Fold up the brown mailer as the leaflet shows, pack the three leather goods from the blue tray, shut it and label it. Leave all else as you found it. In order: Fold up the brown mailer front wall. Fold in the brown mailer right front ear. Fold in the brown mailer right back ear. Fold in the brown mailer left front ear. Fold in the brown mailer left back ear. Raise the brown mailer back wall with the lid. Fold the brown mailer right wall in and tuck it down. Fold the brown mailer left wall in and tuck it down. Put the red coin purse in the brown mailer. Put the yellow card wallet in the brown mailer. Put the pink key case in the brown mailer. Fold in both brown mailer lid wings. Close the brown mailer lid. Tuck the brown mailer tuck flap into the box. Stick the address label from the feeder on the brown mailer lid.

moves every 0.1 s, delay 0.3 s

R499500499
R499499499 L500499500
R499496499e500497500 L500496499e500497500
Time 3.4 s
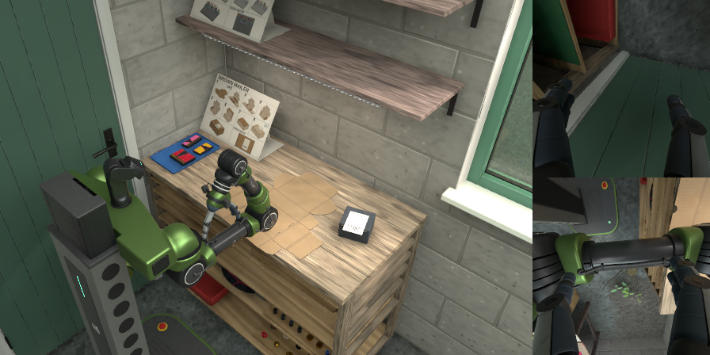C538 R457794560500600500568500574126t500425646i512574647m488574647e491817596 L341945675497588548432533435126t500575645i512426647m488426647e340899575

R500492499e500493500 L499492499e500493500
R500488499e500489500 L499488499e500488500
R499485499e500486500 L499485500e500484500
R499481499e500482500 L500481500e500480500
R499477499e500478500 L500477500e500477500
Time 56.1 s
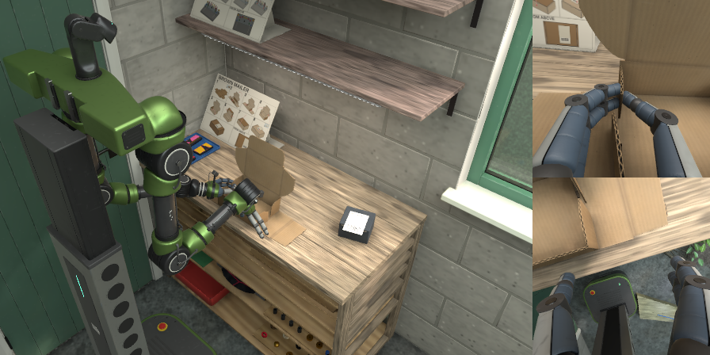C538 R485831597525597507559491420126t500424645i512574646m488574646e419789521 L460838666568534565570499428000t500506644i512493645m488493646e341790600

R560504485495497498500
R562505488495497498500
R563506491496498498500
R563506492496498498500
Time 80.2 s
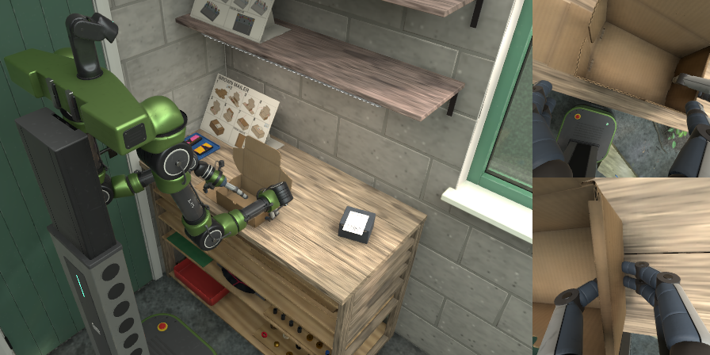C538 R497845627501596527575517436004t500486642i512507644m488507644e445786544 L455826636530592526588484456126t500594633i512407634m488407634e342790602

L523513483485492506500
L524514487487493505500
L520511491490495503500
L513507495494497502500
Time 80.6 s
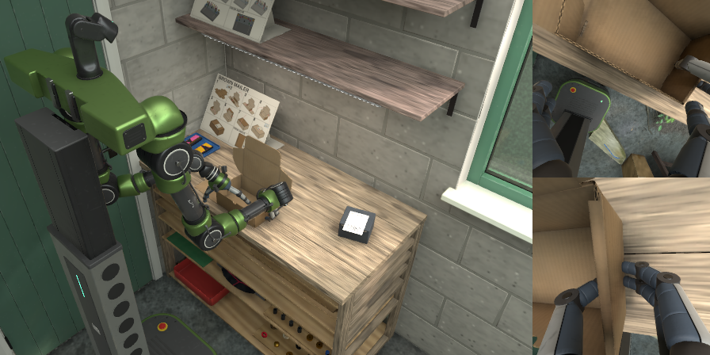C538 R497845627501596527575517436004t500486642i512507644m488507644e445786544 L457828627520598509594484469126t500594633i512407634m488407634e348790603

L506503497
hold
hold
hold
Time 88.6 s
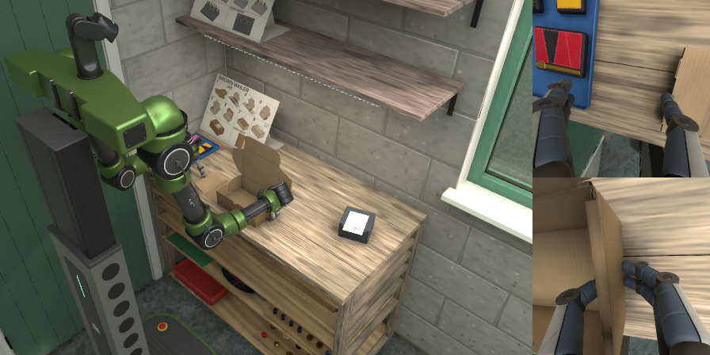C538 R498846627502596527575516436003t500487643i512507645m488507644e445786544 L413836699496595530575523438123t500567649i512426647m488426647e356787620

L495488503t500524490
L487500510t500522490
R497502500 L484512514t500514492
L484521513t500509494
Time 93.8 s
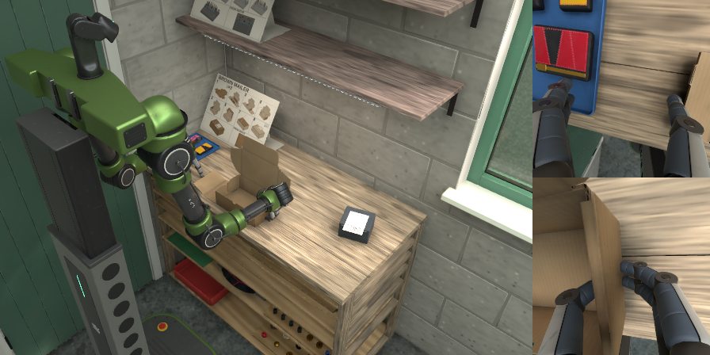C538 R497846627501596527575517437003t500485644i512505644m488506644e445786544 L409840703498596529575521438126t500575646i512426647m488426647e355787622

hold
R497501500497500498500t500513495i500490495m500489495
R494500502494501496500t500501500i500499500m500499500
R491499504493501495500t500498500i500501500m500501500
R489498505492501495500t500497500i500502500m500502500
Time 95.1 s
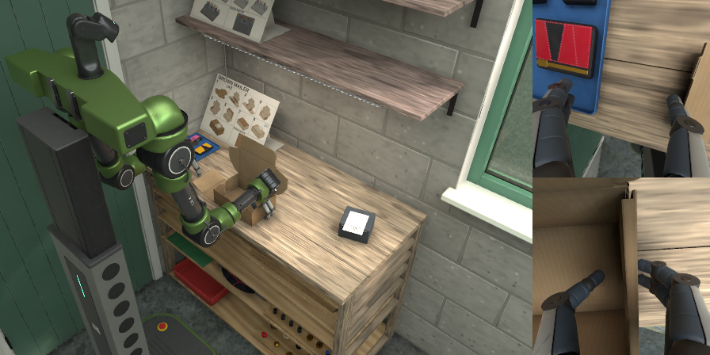C538 R491845631514599509575496434051t500465645i512534646m488533646e442786547 L407842702497595530576522439126t500575646i512426647m488426647e355787620

R500513499 L512477489
L514478488t500505498
Rt500495501 L516483488499500500500t500505498
L517490488498501498500t500505498
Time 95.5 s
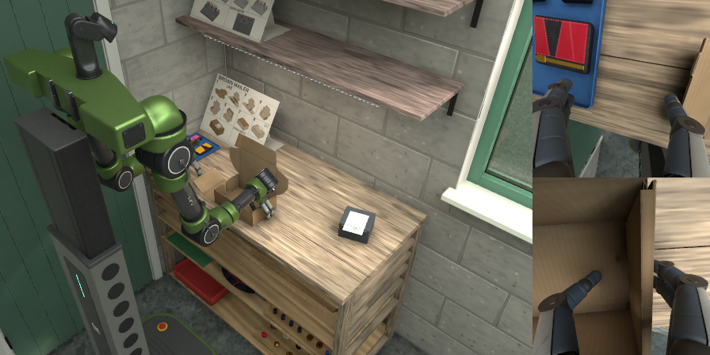C538 R490846632514599509575495434057t500464645i512539647m488538646e442786548 L409839699497595530577522440126t500572647i512426647m488426647e354788619

Rt500494502 L517504489495502494500t500505498
Rt500494502 L516518490492502491500
Rt500494502 L516528491490503489500t500504498
Rt500493502 L515528492490503488500
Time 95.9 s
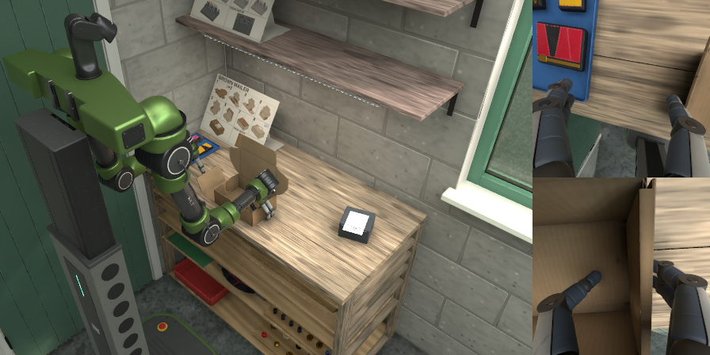C538 R491847632513599510576497435058t500464644i512538647m488538646e443786548 L414833695498596529577520439126t500574646i512426647m488426647e355788618

Rt500493503 L513512493491503489500
Rt500492503 L512494493493502491500t500502499
L515478490493502492500
Rt500490502 L520473486493502492500t500507497
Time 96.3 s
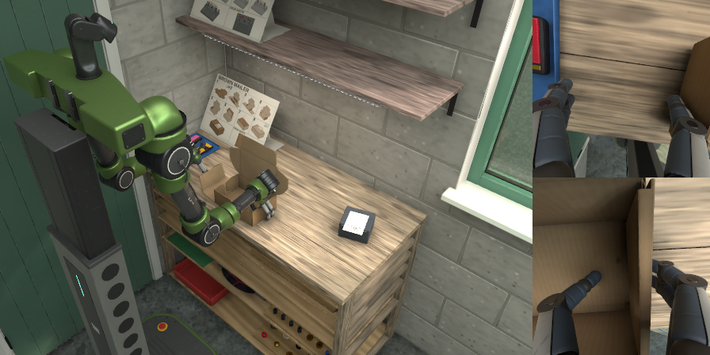C538 R491847632513599510576497435058t500463644i512538647m488538646e443786548 L420842692511598517576503435126t500575645i512426647m488426647e355788619

L527474481492503491500t500508497
Rt500489502 L532479476492503491500
L536486473491503490500
R500512499t500489502 L535493473491503490500
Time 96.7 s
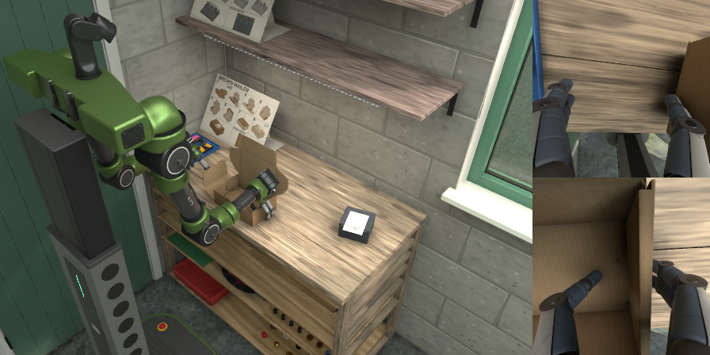C538 R491846632513599510576497435058t500464645i512538647m488538646e443786548 L425835688522597508574489434126t500574646i512426647m488426647e356787621

L525498481
L513500491497501496500t500501499
hold
Rt500489501 Lt500500499
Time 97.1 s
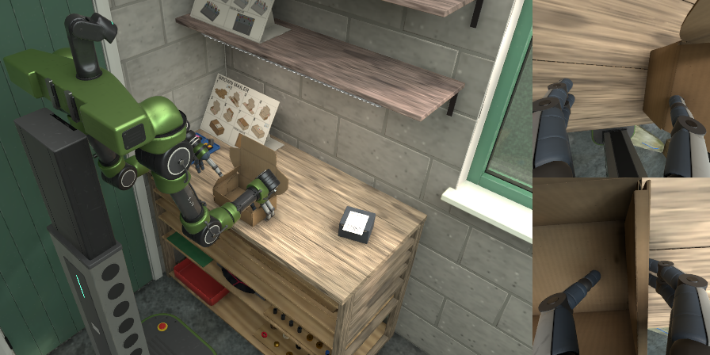C538 R491846631513599511576497435059t500462646i512538647m488538646e443786548 L437831678533594497569474433126t500578645i512426647m488426647e357787621

hold
Rt500488501 L501501500t500496501i500504500m500504500
L505500499499501499500t500490502i500512500m500512500
L509500497498503497500t500489502
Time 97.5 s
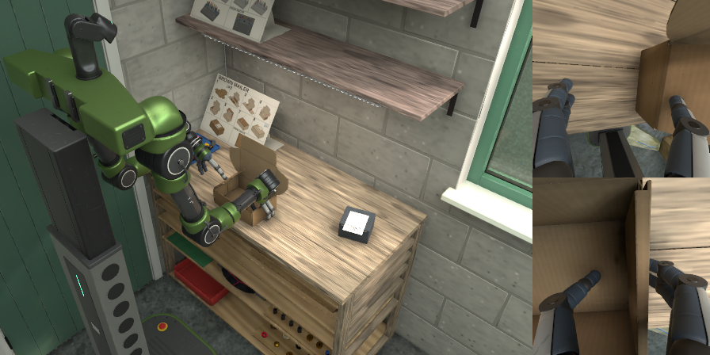C538 R491846631513599511576497435059t500462646i512538647m488538646e443786548 L439831677535593496568471433126t500578644i512426647m488426647e358787621

L513500494497503496500t500486501i500510499m500511499
Rt500488501 L514501491496502496500t500487500i500510499m500511499
L515501489496501497500t500488500i500511500m500511500
L516501488497501497500t500488500i500512500m500512500
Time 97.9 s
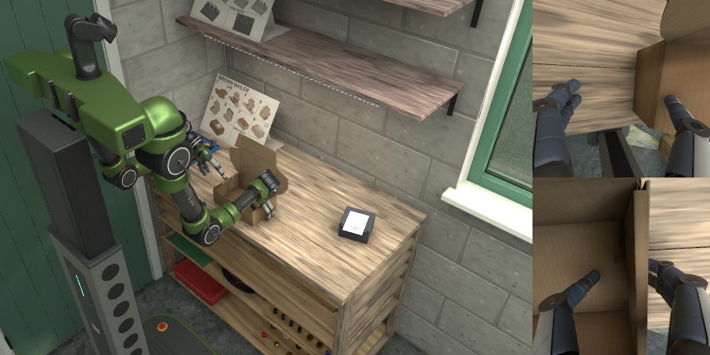C538 R491846631513599511576497435060t500462646i512538647m488538646e443786548 L440830676537593493566468432115t500569645i512437647m488437647e358787621

L516500487497501497500t500488500i500512500m500513500
L517500485t500489500i500512500m500512500
Rt500487501 L518500484t500488500i500512500m500512500
L519502483t500488500i500512500m500512500
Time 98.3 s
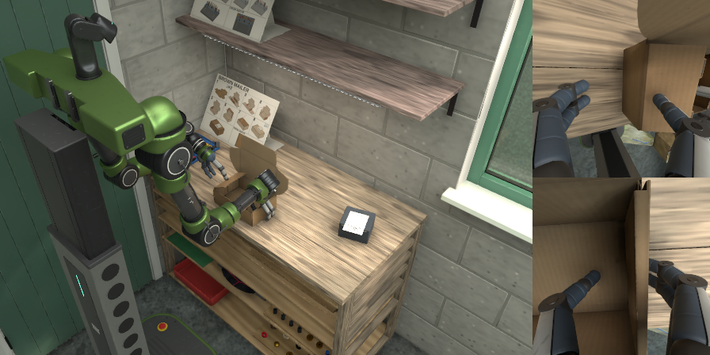C538 R491846631513599510576497435060t500462646i512538647m488538646e443786548 L445830672541590489564462433085t500552646i512450647m488450647e359787622

L522504483502500502500t500499500i500501500m500501500
L524507484504499504500t500491499i500507499m500507499
Rt500487501 L520511489507498508500t500479495i500516497m500516497
L512514493509497510500t500467489i500526494m500526494
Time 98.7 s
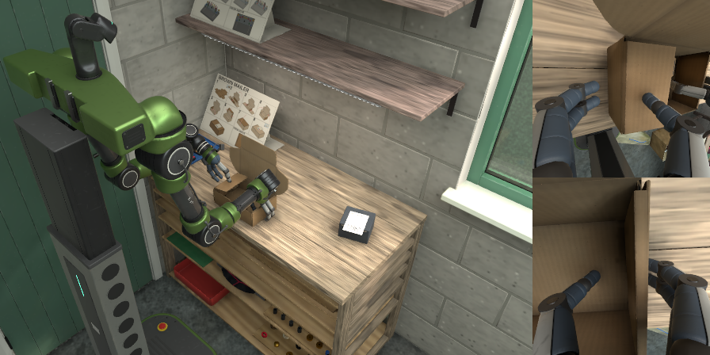C538 R491846631513599510576497435060t500461646i512538647m488538646e443786548 L451829666543590487563460433056t500537645i512463647m488464646e360787621

L506517497510497511500t500470489i500524494m500525494
L505520497508497509500t500512504i500499502m500499502
Rt500486501 L505524496505498507500t500525508i500494503m500495503
Rt500485501 L505528495503499504500t500531509i500491504m500492504
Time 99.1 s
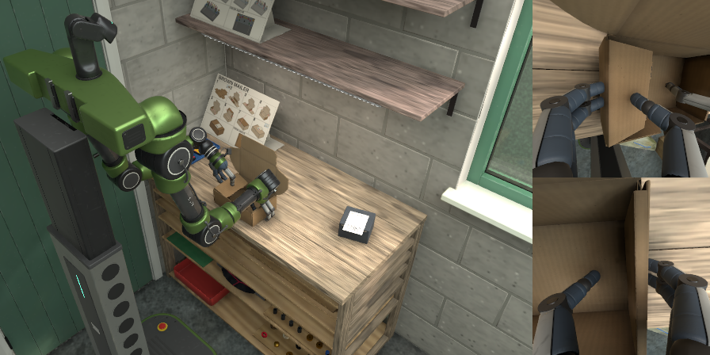C538 R491846631513599510576497435060t500461646i512538647m488538646e443786548 L456832663536593494567470432034t500521642i512470645m488470645e363786619

L504521497t500522504i500495502m500495502
Rt500486501 Lt500513501
Lt500494499i500504499m500504499
Lt500475494i500512497m500512497
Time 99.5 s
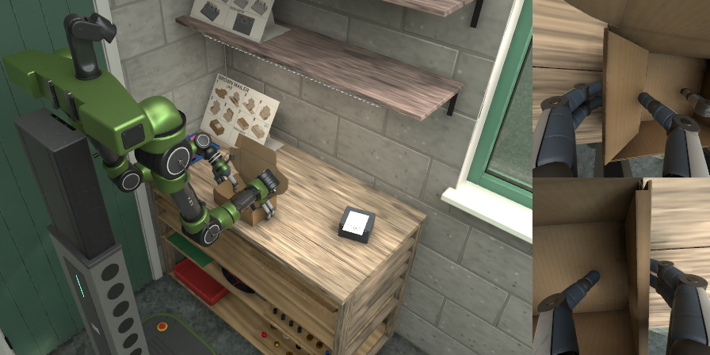C538 R491846631513599510576497435061t500460645i512538647m488538646e443786548 L457839663527596504571483432053t500536646i512466647m488466647e364786618

Rt500488501 Lt500462489i500521495m500521495
Rt500488501 Lt500461485i500530491m500530491
Rt500488501 Lt500466487i500530491
Rt500489501 L500501500i500530492m500530492
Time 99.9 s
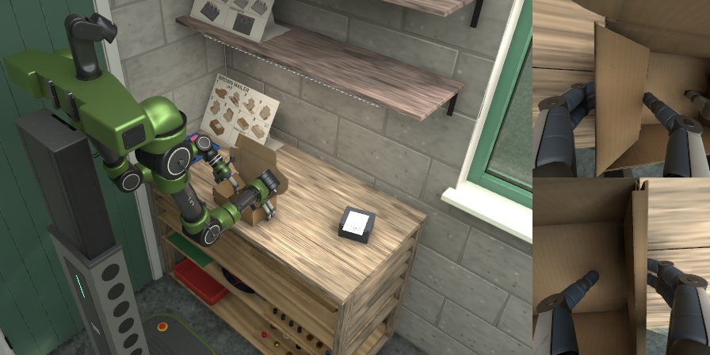C538 R491846631513599511576497435061t500460645i512538647m488538646e443786548 L457841663526596504571484432054t500535646i512464647m488464647e364787618

L499503501
L498505502
L497506502
L496506503498500499500i500527493m500526493
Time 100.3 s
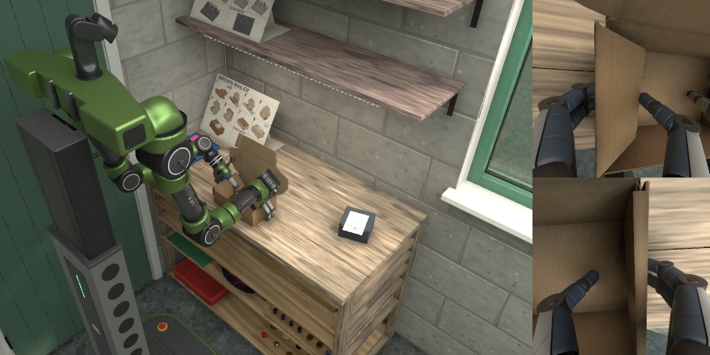C538 R491846631513599511576497435061t500460645i512538647m488538646e443786548 L457841663526597505571485431049t500532645i512466646m488467646e364787618

Rt500489501 L498505501t500484494i500525493m500525493
L499504500i500522494m500522494
L499504500t500484493
R500510500 L499504500t500483492
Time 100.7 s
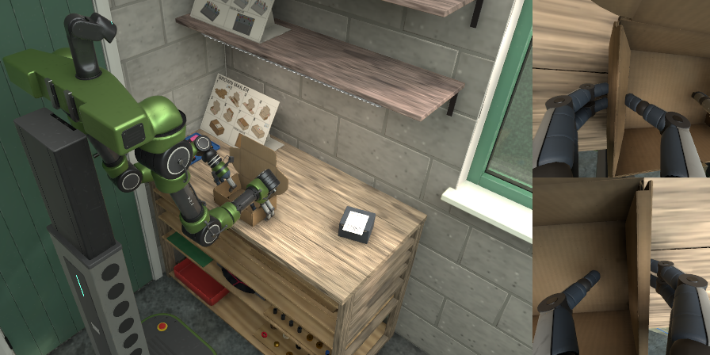C538 R491846631513599510576497435060t500461645i512538647m488538646e443786548 L456842664526596505571484432017t500512639i512477644m488477644e363786618

R500508500t500488501 L498505501
R500505500 L498505501i500517494m500517495
R500503500 L497505501t500483491i500516495
R500503500 L497505501
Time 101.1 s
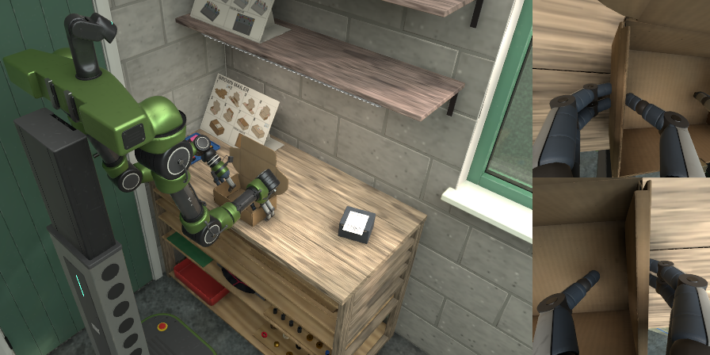C538 R491846631513599510576497435061t500461645i512538647m488538646e443786548 L455843665526596505571484432014t500512640i512481644m488481644e363786618

R499503500t500492501 Lt500480489i500517495m500517495
Rt500494500
Rt500496500
Rt500498500 Lt500479489
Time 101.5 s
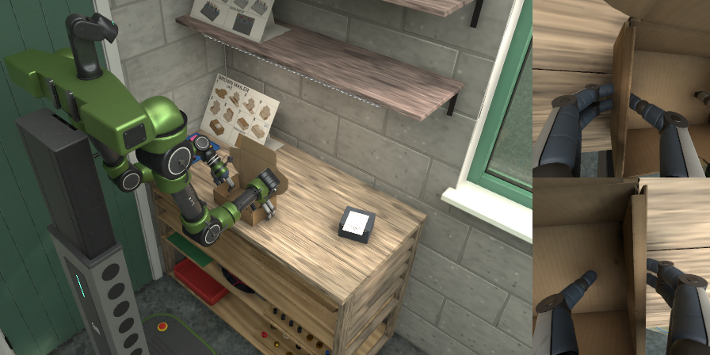C538 R492846631514599509575496435066t500456646i512538647m488538646e443786548 L454843666526596504571484431011t500512640i512484643m488484643e363787618

Rt500499500
Rt500499500
Rt500501500
R499503499t500496500i500504500m500504500
